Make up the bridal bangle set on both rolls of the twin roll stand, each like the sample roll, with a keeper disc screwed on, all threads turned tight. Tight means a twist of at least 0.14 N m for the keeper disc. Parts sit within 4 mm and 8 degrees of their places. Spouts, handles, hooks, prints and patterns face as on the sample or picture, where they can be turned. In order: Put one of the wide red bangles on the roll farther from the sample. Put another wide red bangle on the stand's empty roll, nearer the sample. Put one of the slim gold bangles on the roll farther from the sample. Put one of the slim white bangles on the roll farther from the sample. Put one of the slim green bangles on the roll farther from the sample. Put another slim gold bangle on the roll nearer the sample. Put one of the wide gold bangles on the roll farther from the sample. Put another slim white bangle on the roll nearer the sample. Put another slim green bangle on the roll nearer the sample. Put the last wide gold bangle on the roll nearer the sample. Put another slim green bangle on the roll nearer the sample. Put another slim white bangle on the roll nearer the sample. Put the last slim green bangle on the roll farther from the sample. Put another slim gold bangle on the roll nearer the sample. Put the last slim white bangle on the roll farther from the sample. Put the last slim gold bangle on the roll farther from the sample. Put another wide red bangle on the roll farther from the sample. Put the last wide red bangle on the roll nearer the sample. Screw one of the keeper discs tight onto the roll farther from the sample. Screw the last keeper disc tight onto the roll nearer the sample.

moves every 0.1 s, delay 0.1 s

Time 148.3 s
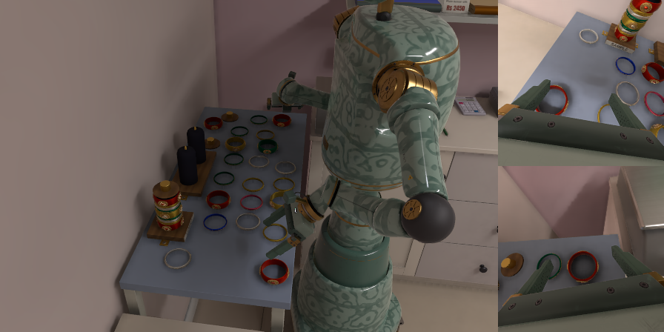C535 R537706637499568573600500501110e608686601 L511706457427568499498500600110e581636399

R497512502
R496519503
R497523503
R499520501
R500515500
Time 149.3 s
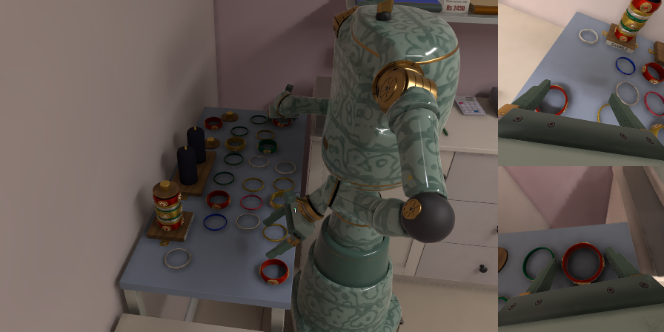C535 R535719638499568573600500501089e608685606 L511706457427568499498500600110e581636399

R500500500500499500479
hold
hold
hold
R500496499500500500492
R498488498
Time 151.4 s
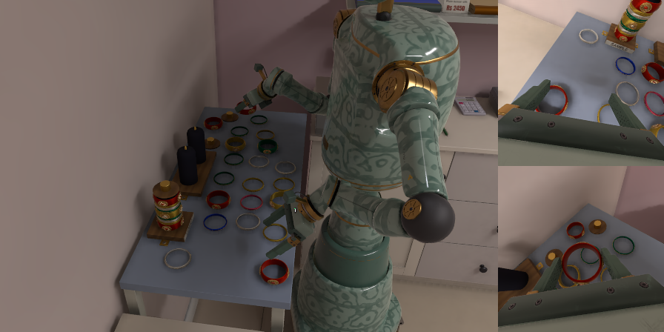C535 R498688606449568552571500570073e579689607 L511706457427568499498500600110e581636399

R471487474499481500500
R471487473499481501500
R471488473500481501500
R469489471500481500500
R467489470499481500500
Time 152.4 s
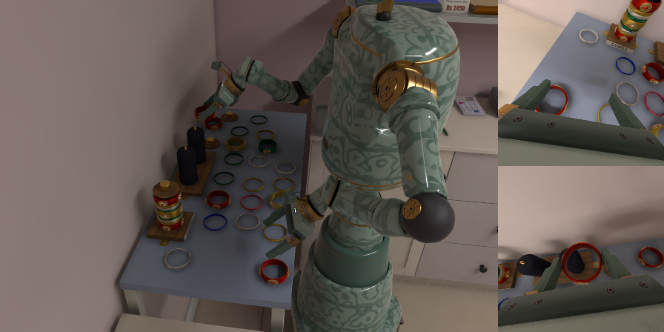C535 R462676573427569505506499600073e546678613 L511706457427568499498500600110e581636399

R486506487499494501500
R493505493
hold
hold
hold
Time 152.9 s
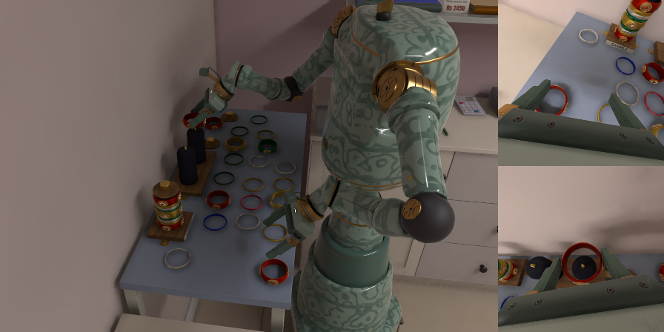C535 R455679567427568497496500600073e541675613 L511706457427568499498500600110e581636399

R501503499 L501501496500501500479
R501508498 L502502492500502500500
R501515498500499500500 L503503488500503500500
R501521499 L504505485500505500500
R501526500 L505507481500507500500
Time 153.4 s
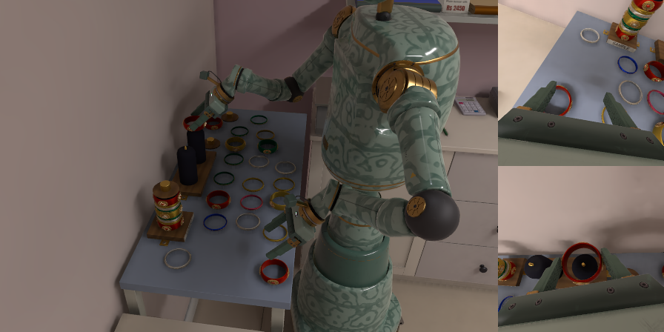C535 R455682566427568497496500600073e542675614 L512707454427568501501500600089e583633398

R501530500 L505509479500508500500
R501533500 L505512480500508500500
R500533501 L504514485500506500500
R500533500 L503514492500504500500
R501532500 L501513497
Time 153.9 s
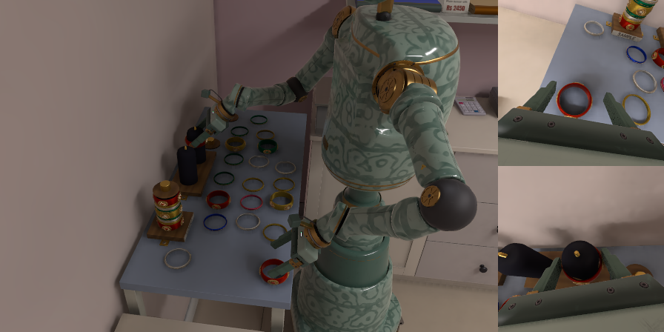C535 R455699566427568497496500600073e546677617 L514713444427568511514500599089e587626396

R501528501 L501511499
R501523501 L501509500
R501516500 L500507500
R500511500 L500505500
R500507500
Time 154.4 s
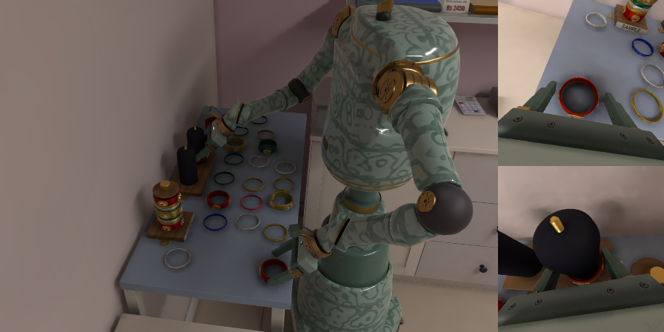C535 R455713566427568497495500600073e548678617 L514718443428568512516500599089e586629397

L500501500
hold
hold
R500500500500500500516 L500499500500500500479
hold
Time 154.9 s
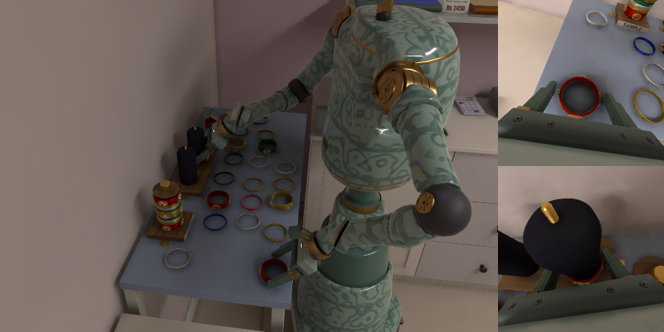C535 R455715566427568497495500600073e549678617 L514719443428568512516500599089e586630397

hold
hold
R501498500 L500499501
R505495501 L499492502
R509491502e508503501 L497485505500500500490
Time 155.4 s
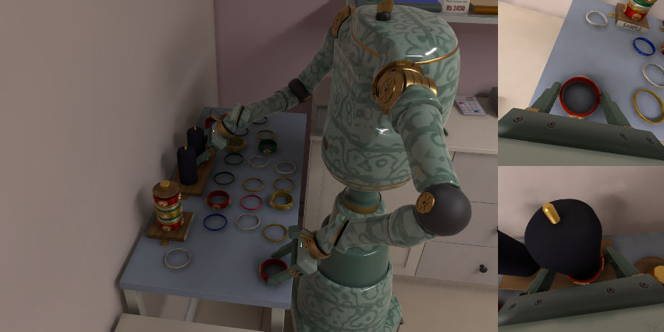C535 R455714566427568497495500600089e549678617 L514719443428568512516500599075e586630397

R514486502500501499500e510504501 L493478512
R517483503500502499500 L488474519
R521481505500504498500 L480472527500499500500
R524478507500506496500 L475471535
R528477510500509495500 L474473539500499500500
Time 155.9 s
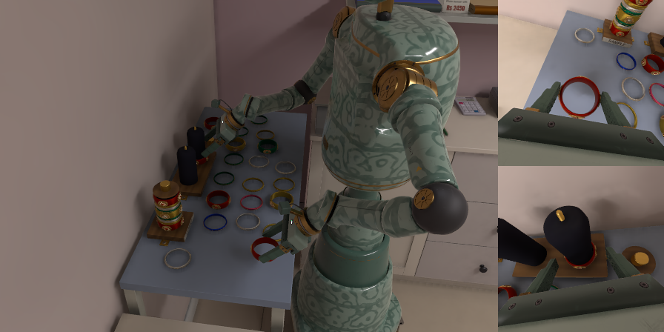C535 R464706567429570499500500600089e554680618 L507706453428568511515500599075e584629397

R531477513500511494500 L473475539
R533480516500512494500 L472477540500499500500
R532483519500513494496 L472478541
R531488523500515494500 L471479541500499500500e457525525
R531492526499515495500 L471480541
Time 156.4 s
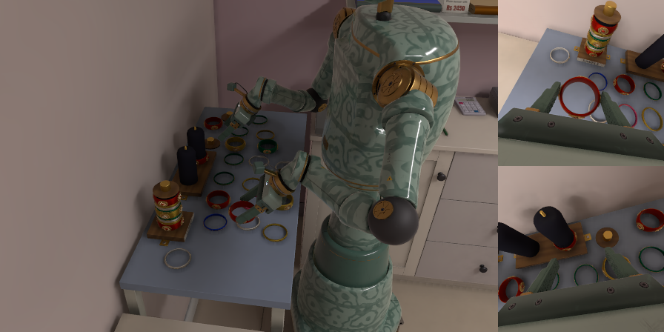C535 R480696574436576511518501598087e563685612 L494694473428568510514500599075e568643404

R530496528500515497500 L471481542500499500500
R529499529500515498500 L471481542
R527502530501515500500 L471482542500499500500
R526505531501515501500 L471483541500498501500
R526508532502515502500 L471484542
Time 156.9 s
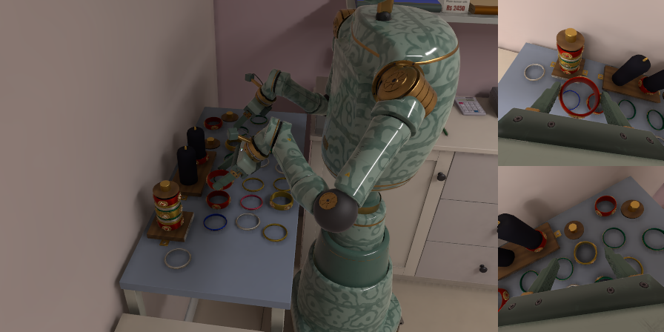C535 R497694591445579528546500589085e577688607 L477683498428569508512500599075e545653423

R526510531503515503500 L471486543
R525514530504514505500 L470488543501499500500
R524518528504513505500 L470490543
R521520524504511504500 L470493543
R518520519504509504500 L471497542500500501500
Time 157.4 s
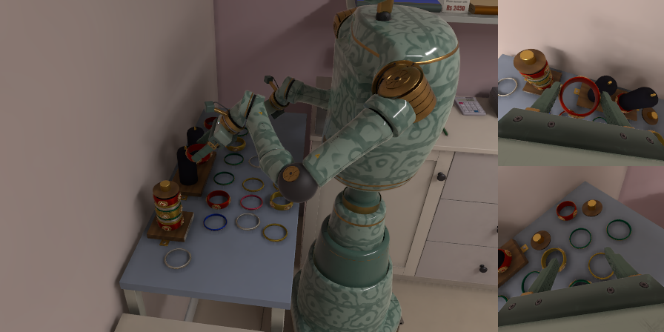C535 R510701606449573545567500574085e594685617 L461676521428569507510500600075e528653448

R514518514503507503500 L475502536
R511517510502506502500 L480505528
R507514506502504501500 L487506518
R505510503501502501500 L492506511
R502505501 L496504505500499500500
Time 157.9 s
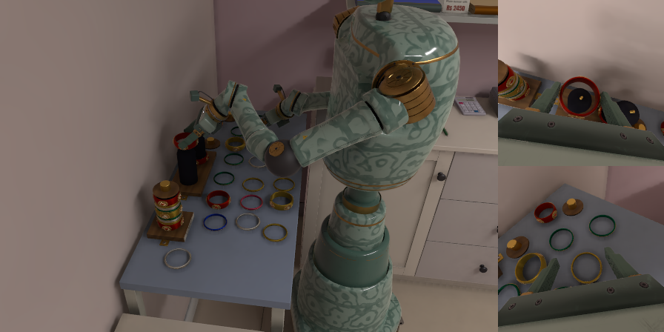C535 R516710612452569554575500566085e602682622 L451678537427568507510500600075e521650467

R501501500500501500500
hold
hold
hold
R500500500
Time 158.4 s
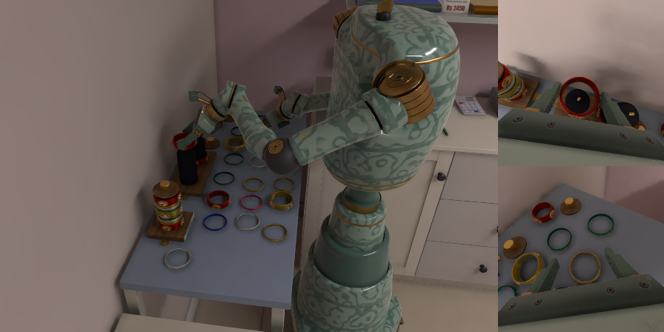C535 R517711613452568555575500566085e603682622 L450679538427568506509500600075e521650469

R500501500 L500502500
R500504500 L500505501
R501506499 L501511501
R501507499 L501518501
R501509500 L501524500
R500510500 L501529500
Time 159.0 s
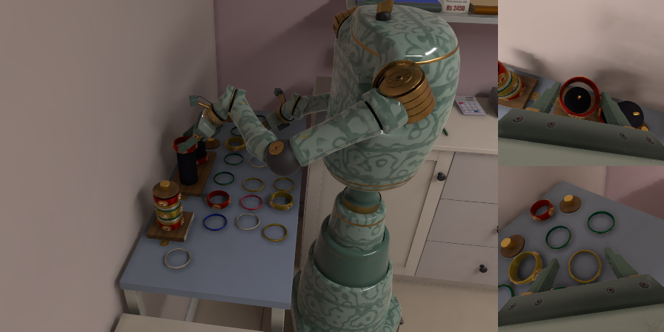C535 R517714612452568555575500566085e603682623 L450683539427568506509500600075e522651470

R501510500 L500531500
R500508500 L500532500
R500507500 L501532499
R500506500 L501533499
R501505500 L501530500
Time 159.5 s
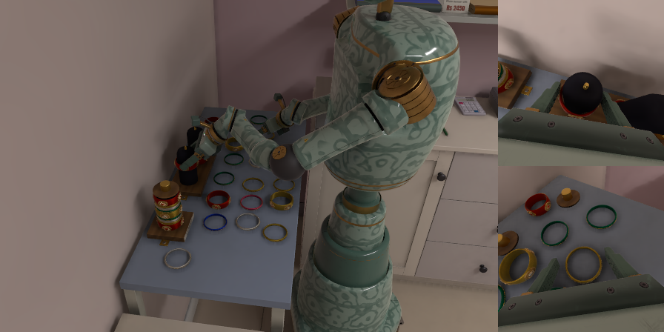C535 R517719612452568555575500566085e602681624 L450700538427568506509500600075e525656472

R501504500 L501525500
R500503500 L501520500
R500502500 L501514500
L501509500
R501501500 L500504500
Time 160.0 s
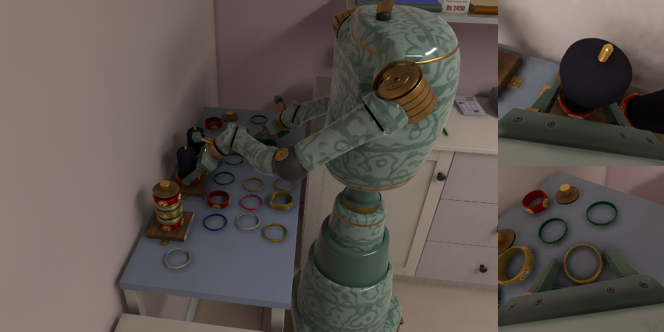C535 R517721612452568555575500566085e602681624 L450713539427568506509500600075e527659475

L500501500
hold
R500500500500500500478 L500501500500501500514
hold
R500500500
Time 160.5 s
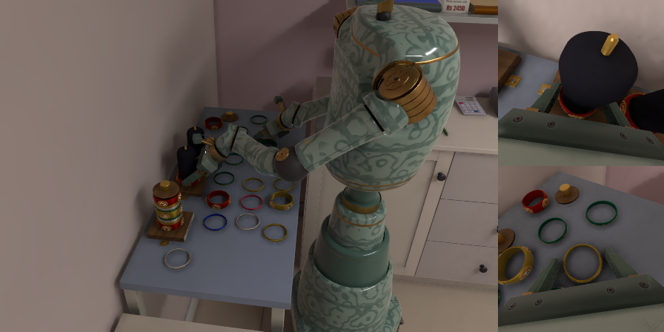C535 R517721612452568555575501566072e602681624 L450714539427568507509500600076e527659475

L500500500
R500499500 L502499500
R499492499500500499490 L507498499
R497484497500499500500 L513496498
R492476493 L519494495500500499500
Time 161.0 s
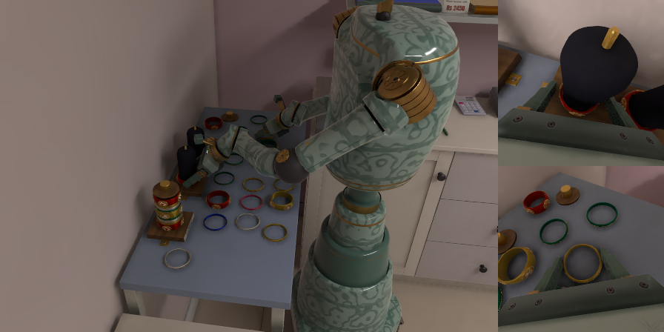C535 R516719612452569555575500566071e602681624 L452714538427568507510500600089e528660474

R486469489500498500500 L524493492500501498500
R478465483500496500500 L529493487500504496500
R471464478501494500500 L533493483499507494500
R467464474501494500500 L533493478499510493500
R466466473500494500500 L532494474499511492496
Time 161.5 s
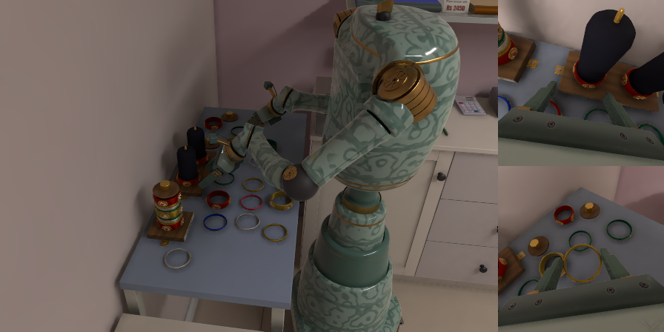C535 R507704605449568552571500570071e593686615 L465711533431572511515500599089e531663461

R464468472500493500500 L530495471498512492500
R463470471500492501500 L528496469498513494500
R463473471499492501500 L526497468499514497500
R462474470499493500500 L526497466500514500500
R461477469500493500500 L525498466502514502500
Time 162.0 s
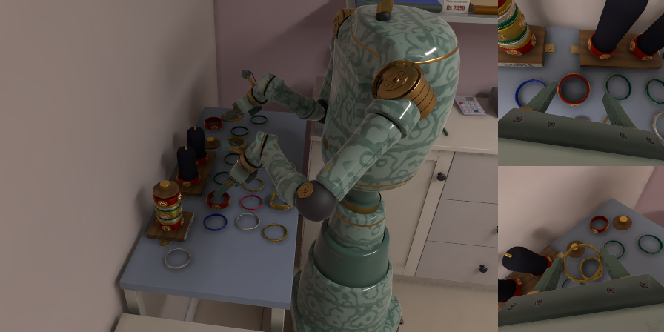C535 R485686589442569544561500580071e570689598 L482708515443579524540500592085e537657437

R460480468500493501500 L524500466503513504500
R459486468500493501500 L523502468503512506500
R459492469499494501500 L522503471504511506500
R465499473499495501500 L519505476504508505500
R472504479499496500500 L516505481503506504500
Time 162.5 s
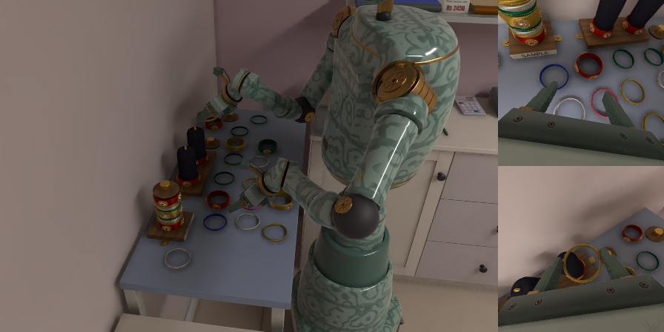C535 R463678572437568538551500586071e548681587 L494709498444572541559500581085e553649414

R481507486 L512505488502504503500
R489507492 L508505493501503502500
R495504496500499501500 L503503496
R499502499 L501501498500500500500
hold
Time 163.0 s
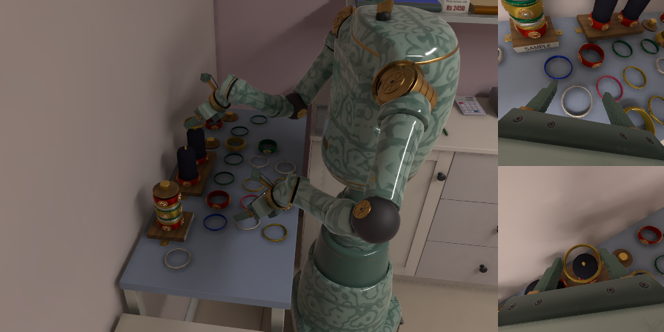C535 R455680567436568536548500588071e541677586 L498711493443568546563500577085e561646408

hold
R500504501 L500503501
R500509502 L501506501
R500516502 L501508500
R501522501 L501509500
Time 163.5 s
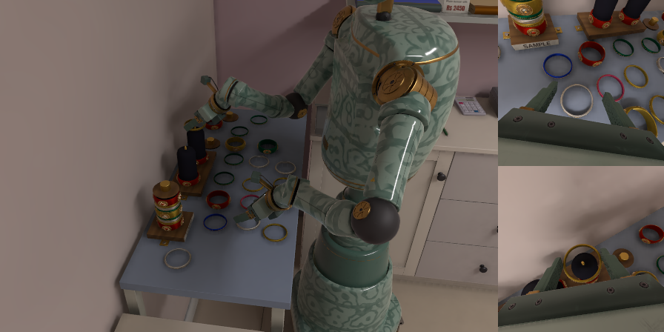C535 R455683567436568535548500588071e542678587 L498713493443568546563500578085e561647409

R501528500 L501511500
R500533500 L501511500
R500535500 L500509500
R501534500 L500507500
R501530501 L500506500
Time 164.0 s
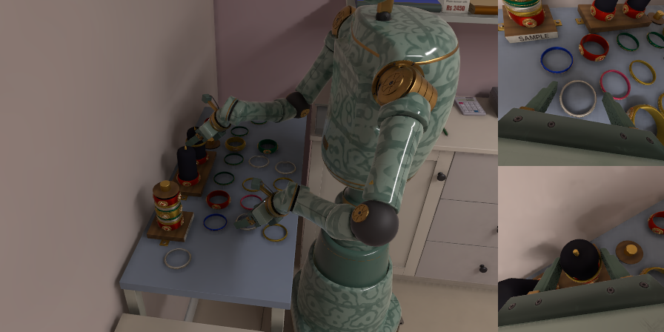C535 R455700567436568536548500587071e544679592 L498718493443568546563500578085e562650410

R501525500 L501504500
R501518500 L501503500
R501512500 L500502500
R500506500 L500501500
R500503500 L500501500
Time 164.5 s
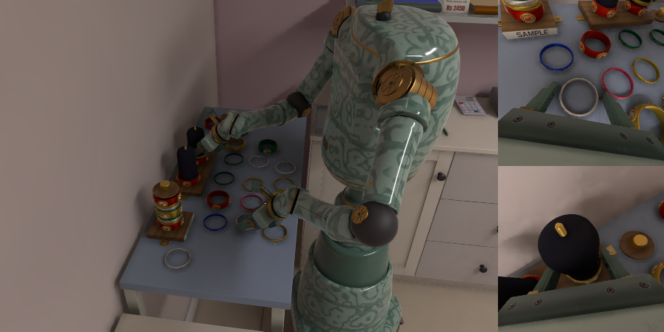C535 R455711567436568535548500588071e545680594 L498720493443568546563500578085e562651411

hold
hold
R500499500500500500514 L500500500500500500479
hold
L500500500
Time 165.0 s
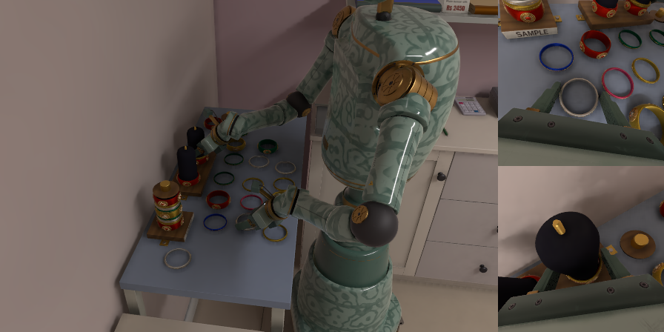C535 R455711567436568535548500588072e545680594 L498720493443568546563500578074e562651411

hold
R501500500 L500499501
R506498498 L500493502
R511496497 L499484505500500500490
R517495497e510505502 L496476511
R521494499500501500500 L493471520500499500500
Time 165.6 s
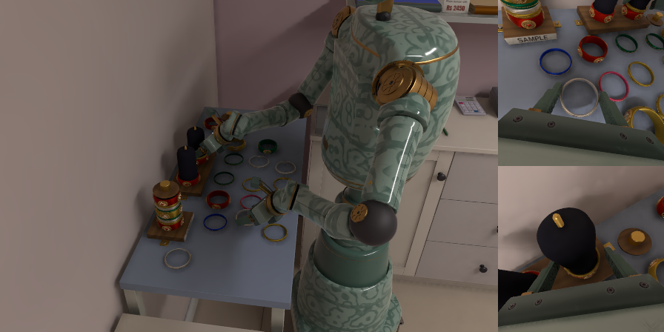C535 R458710566436568535548500588085e547681594 L498716494443568546563500578070e561650411

R525494506501502501500 L488468530
R527493513501503503500 L485466538500499500500
R527494521502504503500 L484468542500499500500
R525495528503506503500 L484470544500498500500
R522497533503507504500 L484472545
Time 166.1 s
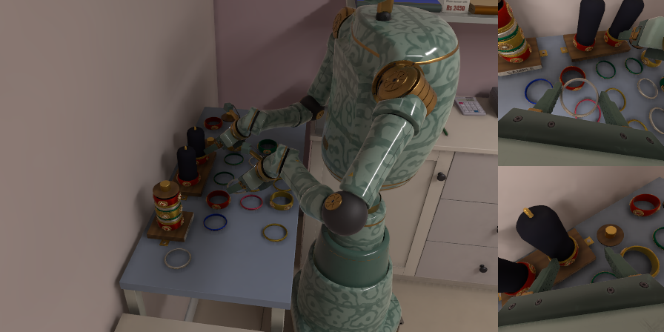C535 R472707572435565540552500585085e558686598 L491699513443568545561500579070e549650418

R519498536503507504500 L483473545500498501500
R516499538502508503500 L482475546
R514500539501508501500 L482476546500498500500
R513501539500508500500 L480477546
R512501539499507499500 L479479545500499500500
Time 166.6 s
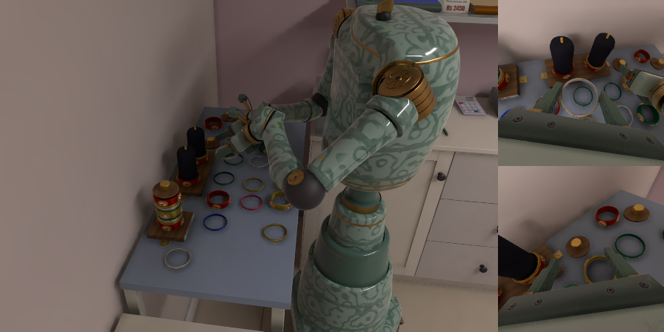C535 R482706592439561550563500577085e569687608 L482686537441568543559500581070e531652440

R513502539499507497500 L476481545500499501500
R513503537498507497500 L473483544500498501500
R512505534497506497500 L468488541
R511505531497505497500e510495518 L465493537501499500500
R510506525498504498500 L466499527501499500500
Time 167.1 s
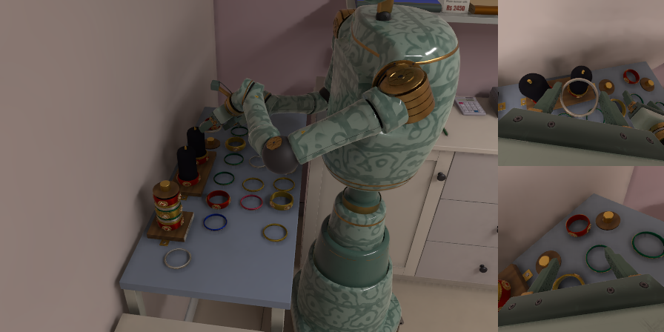C535 R489708611448566554572500569085e577686617 L468678561440569541557500582070e520646466

R508506520499503498500 L470504516
R507506514499503498500 L478506507
R505505508 L485506502
R503503504 L492504500
hold
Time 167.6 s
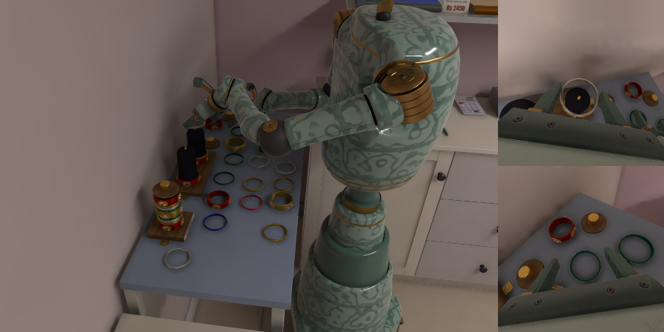C535 R492711619452568555575500566085e581684623 L455680568440568541556500583070e518642479

hold
hold
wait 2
R500502500 L501503500
R500506499 L502508501
R500508499 L502515501
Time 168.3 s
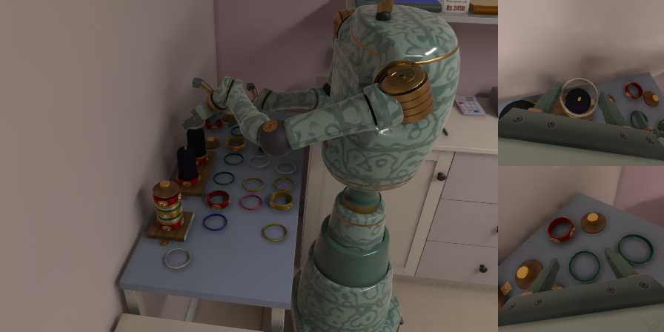C535 R492712620452568555575500566085e582684624 L455680569440568541556500583070e518643479

R500509500 L501520500
R500511501 L500526500
R500511500 L501531500
R500509500 L501532500
R500507500 L501531500
